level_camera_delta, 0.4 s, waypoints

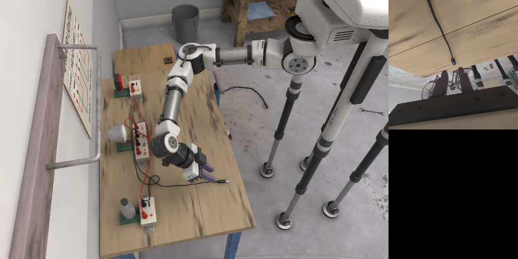R 32 927 529, 62 79 1, -4 1 100, 26. Camera 992, -2 79 61, 100 2 0

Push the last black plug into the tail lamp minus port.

R505511502501500496500
